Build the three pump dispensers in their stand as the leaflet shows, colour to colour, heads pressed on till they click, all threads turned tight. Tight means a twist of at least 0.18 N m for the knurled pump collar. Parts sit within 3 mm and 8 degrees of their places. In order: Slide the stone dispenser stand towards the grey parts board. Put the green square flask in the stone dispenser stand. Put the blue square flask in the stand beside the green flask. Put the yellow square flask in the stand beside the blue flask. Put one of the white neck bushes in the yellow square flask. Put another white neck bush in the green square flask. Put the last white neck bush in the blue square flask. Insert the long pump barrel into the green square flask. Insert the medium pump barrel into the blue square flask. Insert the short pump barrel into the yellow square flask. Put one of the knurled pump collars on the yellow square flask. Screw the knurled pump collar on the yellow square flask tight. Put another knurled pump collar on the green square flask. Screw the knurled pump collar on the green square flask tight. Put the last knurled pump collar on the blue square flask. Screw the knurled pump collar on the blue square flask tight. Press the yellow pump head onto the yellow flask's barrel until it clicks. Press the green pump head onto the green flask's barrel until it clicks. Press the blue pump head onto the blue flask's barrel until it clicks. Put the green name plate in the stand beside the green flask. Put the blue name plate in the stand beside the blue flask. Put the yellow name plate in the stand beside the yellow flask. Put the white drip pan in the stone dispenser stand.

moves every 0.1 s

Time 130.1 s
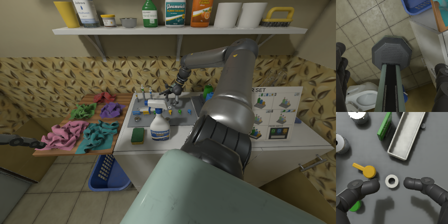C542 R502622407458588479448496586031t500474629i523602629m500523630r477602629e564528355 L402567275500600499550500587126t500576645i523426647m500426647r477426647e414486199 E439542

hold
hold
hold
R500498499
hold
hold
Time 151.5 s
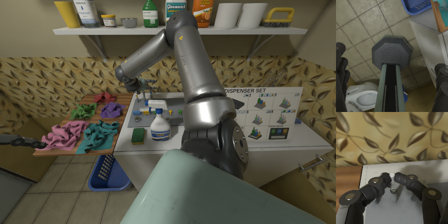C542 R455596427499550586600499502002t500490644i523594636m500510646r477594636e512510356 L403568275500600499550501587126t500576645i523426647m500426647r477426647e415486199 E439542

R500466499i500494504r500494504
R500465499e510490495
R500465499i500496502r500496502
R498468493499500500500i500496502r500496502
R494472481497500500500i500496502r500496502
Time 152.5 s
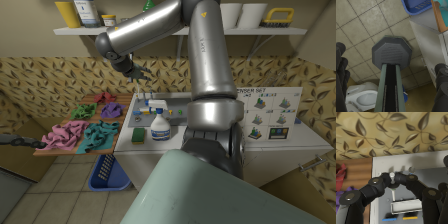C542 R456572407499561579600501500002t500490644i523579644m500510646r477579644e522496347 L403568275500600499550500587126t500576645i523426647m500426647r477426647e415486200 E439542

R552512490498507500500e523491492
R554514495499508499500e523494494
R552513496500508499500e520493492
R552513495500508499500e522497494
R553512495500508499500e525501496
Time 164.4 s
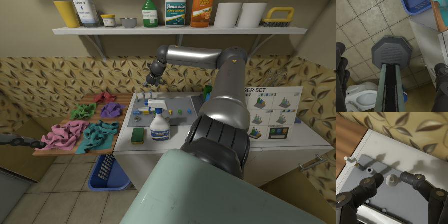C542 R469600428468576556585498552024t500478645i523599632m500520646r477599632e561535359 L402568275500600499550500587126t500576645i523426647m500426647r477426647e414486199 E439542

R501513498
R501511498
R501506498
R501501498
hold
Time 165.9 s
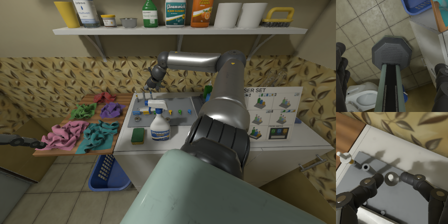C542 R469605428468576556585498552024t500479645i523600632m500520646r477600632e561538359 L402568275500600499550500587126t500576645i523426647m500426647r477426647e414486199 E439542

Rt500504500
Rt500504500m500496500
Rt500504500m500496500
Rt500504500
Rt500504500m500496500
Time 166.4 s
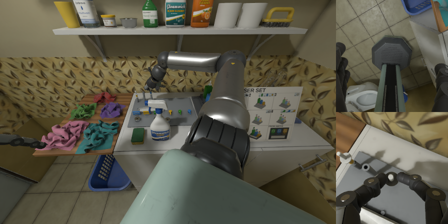C542 R469605428468576556585498552012t500485645i523603629m500514646r477603629e561538359 L402568275500600499550500587126t500576645i523426647m500426647r477426647e414486199 E439542

Rt500504500m500496500
Rt500504500m500496500
Rt500504500m500496500
Rt500499500m500499500
Rt500505498i500498502m500491496r500498502
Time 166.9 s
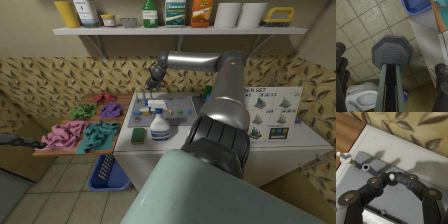C542 R469605428468576556585498552006t500488645i523603629m500511647r477603629e561538359 L402568275500600499550500587126t500576645i523426647m500426647r477426647e414486199 E439542

Rt500512495i500495505m500482491r500495505
Rt500516492i500494505m500477487r500494505
R501492498i500493505m500478488r500493505
R502482498t500516492i500494505m500477488r500494505
R502473498t500515493i500493505r500493505
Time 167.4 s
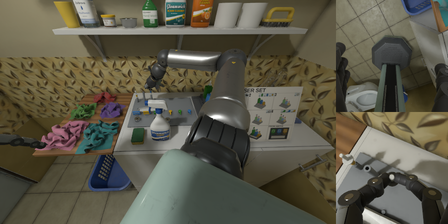C542 R469602428468576556585498552002t500490644i523595636m500509645r477595636e561536359 L402568275500600499550501587126t500576645i523426647m500426647r477426647e414486199 E439542

R502468498i500493504r500493504e498488498
R504468498500501500500i500494504r500494504
R508471498500503500500i500493504r500493504
R517476496500508500500i500493504r500493504
R529485493500513500500
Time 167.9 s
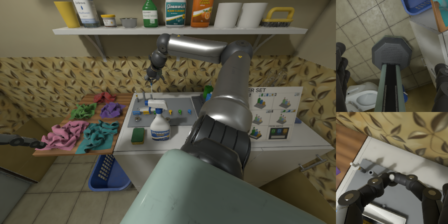C542 R472587428470576557587498549002t500490644i523586642m500509645r477586642e562529357 L402567275500600499550500587126t500576645i523426647m500426647r477426647e414486199 E439542

R537491491500516500500
R540492491500518500500i500497501r500497501e509480488
R539492491500519499500e504466484
R539493491500519499500i500497501r500497501e501464483
R539493491500518499500e501468483
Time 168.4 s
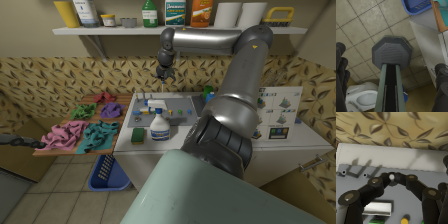C542 R494583424492576564599498515002t500490644i523579644m500509645r477579644e567517349 L402567275500600499550500587126t500576645i523426647m500426647r477426647e414486199 E439542

R538492491500517500500e499471483
R538493492499518500500e497472483
R539493492499518500500e494473484
R539493492500518499500e493474484
R538492491500518500500e492475484
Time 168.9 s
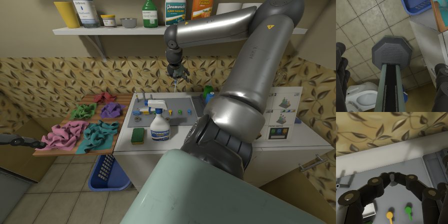C542 R516579420514576563598498481002t500490644i523578645m500509645r477578645e566502339 L402568275500600499550501587126t500576645i523426647m500426647r477426647e414486199 E439542

R538492492500518500500e494482487
R538492492500518500500
R538493492499518500500
R539492493499518500500e494487491
R539492493500518499500e490484490
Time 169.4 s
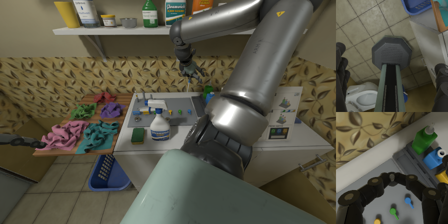C542 R537575416534577554586498449002t500490644i523578645m500509645r477578645e565495332 L402568275500600499550501587126t500576645i523426647m500426647r477426647e414486199 E439542

R538492492500518499500e493489493
R538492492500518500500
R539492492500518500500
R540493493500518500500e490490495
R539494493499517500500e487489496
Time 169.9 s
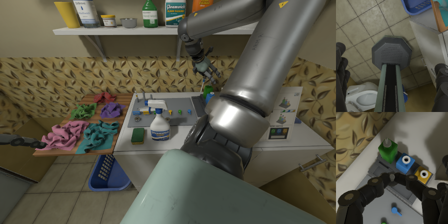C542 R558572412550577540564498423002t500490644i523578645m500509645r477578645e563490328 L402568275500600499550501587126t500576645i523426647m500426647r477426647e414486199 E439542

R534496495500514499500
R526504501500508499500
R517507504500504500500
R507504502
hold
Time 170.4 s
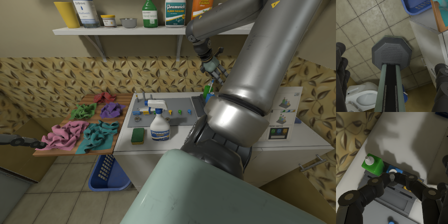C542 R571573412556577532552497415002t500490644i523578645m500509645r477578645e562490329 L402568275500600499550501587126t500576645i523426647m500426647r477426647e414486199 E439542

R500498497
hold
R502499499
R504500501499500499500
R505500501
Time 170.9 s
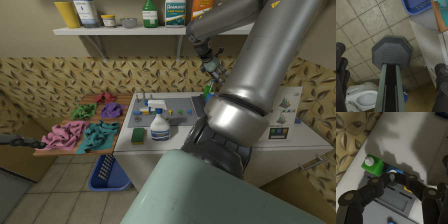C542 R571573413556576532552497415002t500490644i523578645m500509645r477578645e562490330 L402568275500600499550500587126t500576645i523426647m500426647r477426647e414486199 E439542

R505500501498500499500
R505500501
R505500501499500499500
R506500501499500498500
R506500501498500499500
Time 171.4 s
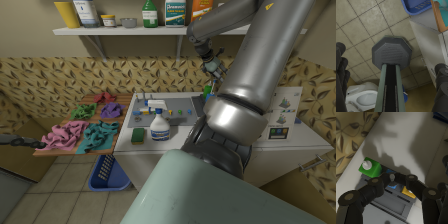C542 R574574414558576529552493415002t500490644i523578645m500509645r477578645e561491331 L402568275500600499550500587126t500576645i523426647m500426647r477426647e414486199 E439542

R505500501498500499500
R505500501
R505500501499500499500
R505500501499500499500
R503501500
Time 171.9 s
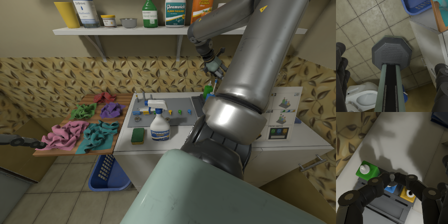C542 R577575415559576527552490415002t500490644i523578645m500509645r477578645e560492333 L402568275500600499550500587126t500576645i523426647m500426647r477426647e414486199 E439542

R501501499
R501501498
R501501498
R500501498
R500501499
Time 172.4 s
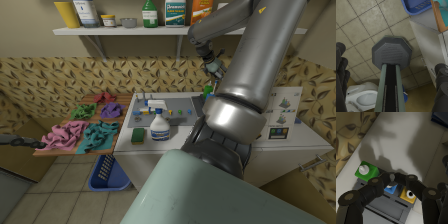C542 R577576415559576527552489415002t500490644i523578645m500509645r477578645e560493333 L402568275500600499550500587126t500576645i523426647m500426647r477426647e414486199 E439542

R500501499
R501502498
R501499498
hold
hold
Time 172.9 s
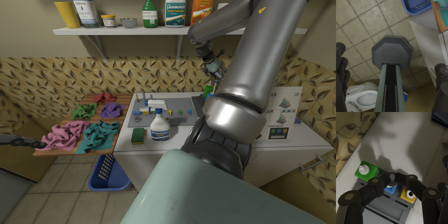C542 R577576416559576527552489415002t500490644i523578645m500509645r477578645e560493334 L402568275500600499550500587126t500576645i523426647m500426647r477426647e414486199 E439542

hold
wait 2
R494496496502500501500
R488493492503500503500
R486492491504500503500
R487493491504500503500
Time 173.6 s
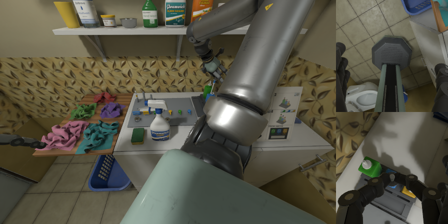C542 R573574413557576530552494415002t500490644i523578645m500509645r477578645e561491331 L402568275500600499550501587126t500576645i523426647m500426647r477426647e414486199 E439542

R492496494
hold
hold
hold
hold
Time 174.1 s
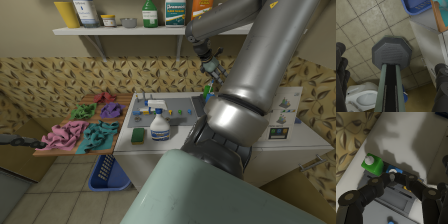C542 R571574412556577531552497415002t500490644i523578645m500509645r477578645e562491330 L402568275500600499550501587126t500576645i523426647m500426647r477426647e414486199 E439542

hold
R500498498
R500498498t500515492m500478489
hold
hold
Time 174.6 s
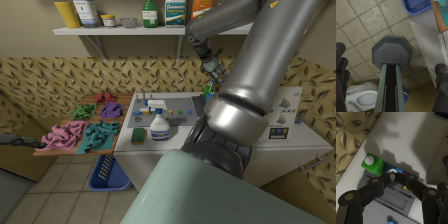C542 R571573412556577531552497415002t500490644i523578645m500509646r477578645e562490329 L402568275500600499550500587126t500576645i523426647m500426647r477426647e414486199 E439542

hold
R502499500
R504500501501500500500
R505500501
R506500501
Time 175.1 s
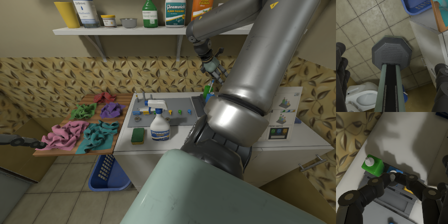C542 R571574413556576532552497415002t500490644i523578645m500510646r477578645e562491330 L402568275500600499550500587126t500576645i523426647m500426647r477426647e414486199 E439542

R506500500
R506500500
R505500501501500500500
R505500501
R505500501
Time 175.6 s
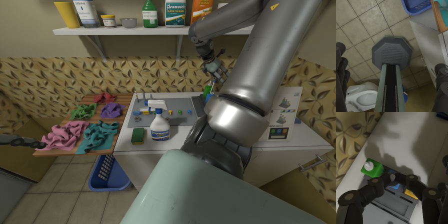C542 R575574414556576532552498415002t500490644i523578645m500510646r477578645e563491330 L402568275500600499550500587126t500576645i523426647m500426647r477426647e414486199 E439542

R505500501
R505500501501500500500
R505500501
R503500500
R501501499
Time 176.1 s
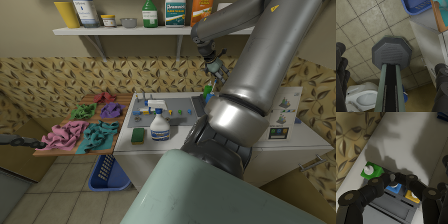C542 R577575416556576533552498415002t500490644i523578645m500510646r477578645e564492330 L402568275500600499550500587126t500576645i523426647m500426647r477426647e414486199 E439542

R500501498
R500501498
R501501498
R501502498
R500502498
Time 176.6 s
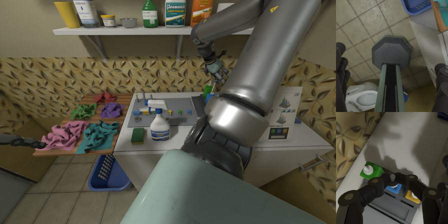C542 R577576416556576533552498415002t500490644i523578645m500510646r477578645e564493330 L402568275500600499550500587126t500576645i523426647m500426647r477426647e414486199 E439542

R500499499
hold
R501499499
hold
hold
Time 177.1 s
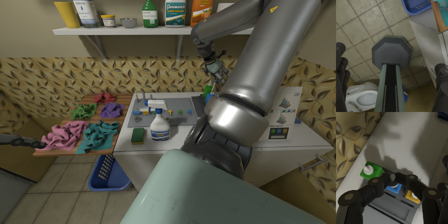C542 R577576416556576533552498415002t500490644i523578645m500510646r477578645e564493330 L402568275500600499550500587126t500576645i523426647m500426647r477426647e414486199 E439542

hold
R494496495499500500500
R487493492t500514493m500476488
R485492490499500500500
R487493491499500500500
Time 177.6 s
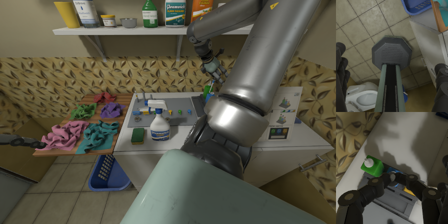C542 R572574413556577532552497415002t500490644i523578645m500510646r477578645e563491330 L402568275500600499550500587126t500576645i523426647m500426647r477426647e414486199 E439542

R493495494
R498498497
hold
hold
hold
hold
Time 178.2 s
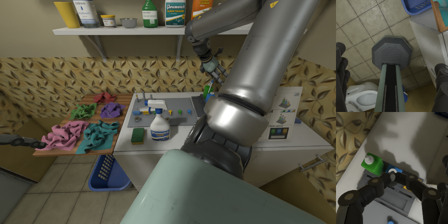C542 R570573412556577531552496415002t500490644i523578645m500510646r477578645e562490329 L402568275500600499550501587126t500576645i523426647m500426647r477426647e414486199 E439542

R502499499
R504499501499500500500
R505500502498500499500
R505500502
R504500501499500499500
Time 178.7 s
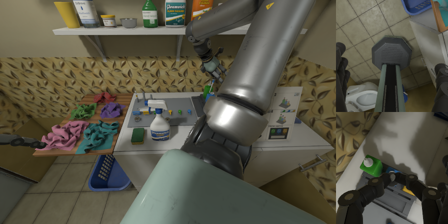C542 R572574414557577530552494415002t500490644i523578645m500510646r477578645e561491331 L402568275500600499550500587126t500576645i523426647m500426647r477426647e414486199 E439542

R505500501499500499500
R505500501499500499500
R505500502499500499500
R505500502499500499500
R505500502499500499500
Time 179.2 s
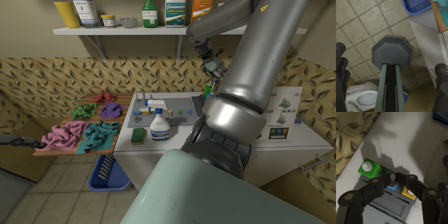C542 R575574415558576528552491415002t500490644i523578645m500510646r477578645e560492332 L402568275500600499550500587126t500576645i523426647m500426647r477426647e414486199 E439542

R505500501499500499500
R505500501499500499500
R504500501
R502500500
R501501499
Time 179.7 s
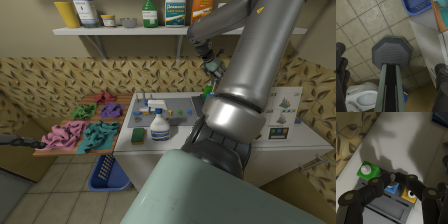C542 R576575416559576527552489415002t500490644i523578645m500510646r477578645e559493334 L402568275500600499550500587126t500576645i523426647m500426647r477426647e414486199 E439542

R500501498
R500501498
R500501498
R501501498
R501501499
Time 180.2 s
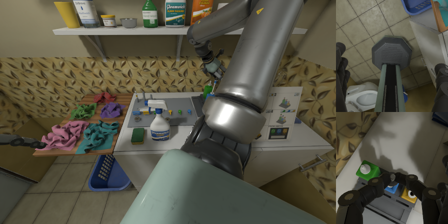C542 R576576416559576527552489415002t500490644i523578645m500510646r477578645e560493334 L402568275500600499550500587126t500576645i523426647m500426647r477426647e414486199 E439542

R500502499
hold
R500501498
R501501498
R501501498
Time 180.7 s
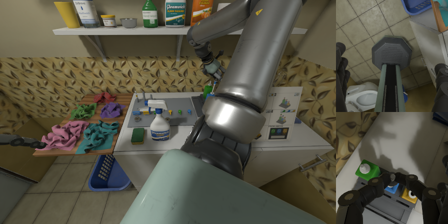C542 R576578416559576527552489415002t500490644i523578645m500510646r477578645e560494335 L402568275500600499550500587126t500576645i523426647m500426647r477426647e414486199 E439542

R501501499
hold
hold
R500499498t500513494m500476487
hold
hold
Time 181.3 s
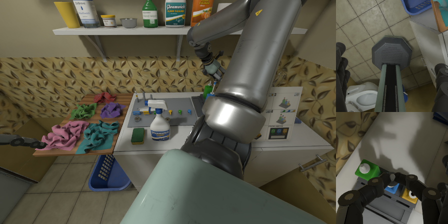C542 R576578416559576527552489415002t500490644i523578645m500509646r477578645e560494335 L402568275500600499550500587126t500576645i523426647m500426647r477426647e414486199 E439542

R500510498
R500523499
R500530499
R500531499
R500525498
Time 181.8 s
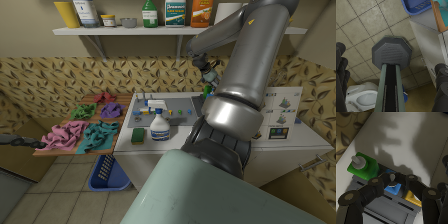C542 R576592416559576527552489415002t500490644i523578645m500509646r477578645e561499339 L402568275500600499550501587126t500576645i523426647m500426647r477426647e414486199 E439542

R500517498
R501513498
R501511498
R500510498
R500509499
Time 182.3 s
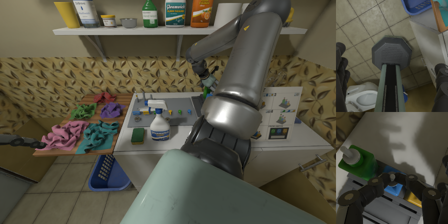C542 R576599416559576527552489415002t500490644i523578645m500509646r477578645e561503343 L402568275500600499550500587126t500576645i523426647m500426647r477426647e414486199 E439542

R500507499
R500505498
R500502498
hold
hold
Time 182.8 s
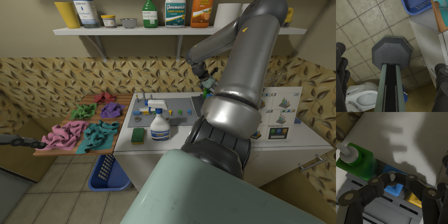C542 R577601417560576527552489415002t500490644i523578645m500509646r477578645e561504344 L402568275500600499550500587126t500576645i523426647m500426647r477426647e414486199 E439542

hold
R500499499
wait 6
R501499499
Rt500510496m500482492
Rt500503499m500495498
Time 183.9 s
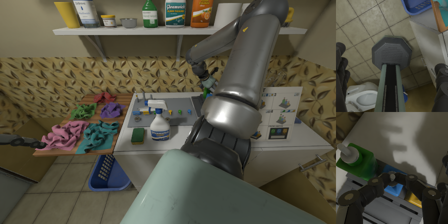C542 R577601417559576527552489415002t500490644i523578645m500509646r477578645e561504344 L402568275500600499550500587126t500576645i523426647m500426647r477426647e414486199 E439542

Rt500499500m500501500
hold
Rt500499500
Rt500499500m500500499
Rt500496500m500502500
Rt500491500i500509495m500507500r500509495
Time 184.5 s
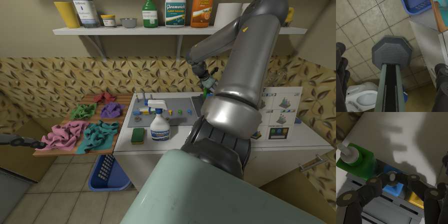C542 R577601416559576527552489415009t500486644i523579645m500513646r477579645e561504343 L402568275500600499550500587126t500576645i523426647m500426647r477426647e414486199 E439542

Rt500491500i500514492m500508500r500514492
Ri500514492m500506500r500514492
Ri500512492r500512492
Ri500510493r500510493
R500496498i500508494r500508494
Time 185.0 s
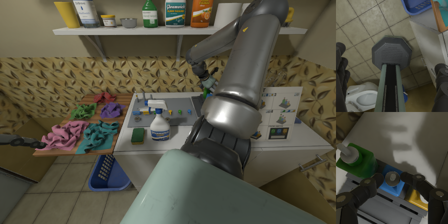C542 R577601416559576527552489415024t500479644i523598633m500520646r477598633e561504343 L402568275500600499550500587126t500576645i523426647m500426647r477426647e414486199 E439542

R500488498i500506495r500506495
R496479499500498500500
R482474500500493500500
R468475500501489500500
R458479501501486501500
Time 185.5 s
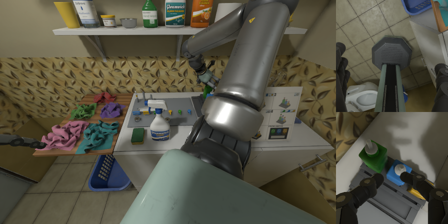C542 R566590417556576534562490422024t500478644i523602629m500520646r477602629e560498339 L402568275500600499550500587126t500576645i523426647m500426647r477426647e414486199 E439542

R453484502500483501500
R450490503500482501500
R449495503501483501500
R448498502501483501500
R448498502500483502500
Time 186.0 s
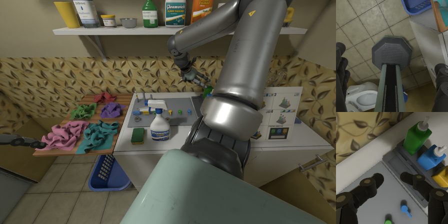C542 R538587420540576550584491446024t500478644i523602629m500520646r477602629e555495339 L402568275500600499550501587126t500576645i523426647m500426647r477426647e414486199 E439542

R448498502500483502500
R448499502501482501500
R449499503501482501500
R448498503500482502500
R449498503500483502500
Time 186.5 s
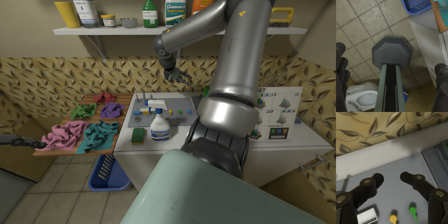C542 R509587422520577560597493477024t500478644i523602629m500520646r477602629e549495342 L402568275500600499550501587126t500576645i523426647m500426647r477426647e414486199 E439542

R450498503501483502500
R449499503501483502500
R449499502500483501500
R449498503500482501500
R448498503501482502500
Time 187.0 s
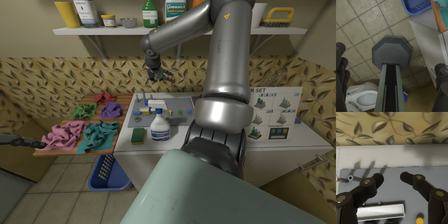C542 R480587425498577564599495509024t500478644i523602629m500520646r477602629e541497346 L402568275500600499550501587126t500576645i523426647m500426647r477426647e414486199 E439542

R449498503501483502500
R449500503501482502500
R450505503500482502500
R452511504500483501500
R454518504500483501500
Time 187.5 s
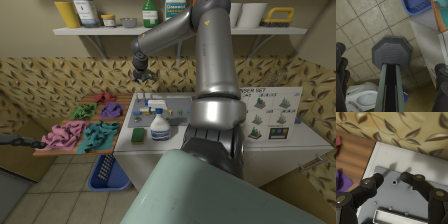C542 R451591428476577559591497541024t500478644i523602629m500520646r477602629e529500351 L403568275500600499550500587126t500576645i523426647m500426647r477426647e414486199 E439542

R461524502500485502500
R477525501500490502500
R491522500
R499511499
hold
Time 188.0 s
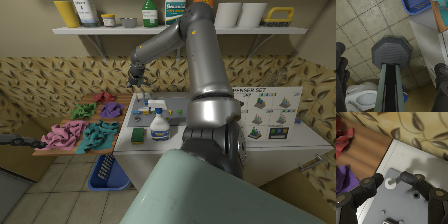C542 R442602428468577556586498552024t500478644i523602629m500520646r477602629e523507355 L403568275500600499550501587126t500576645i523426647m500426647r477426647e414486199 E439542

R501499498500499500500
hold
hold
hold
hold
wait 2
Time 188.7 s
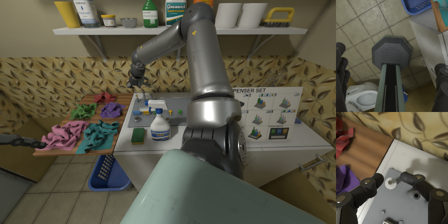C542 R442602428468577555585498552024t500478644i523602629m500520646r477602629e523507356 L403568275500600499550500587126t500576645i523426647m500426647r477426647e414486199 E439542

R500505496501501500500
R500512494
R500514495
R501514497
R501513498
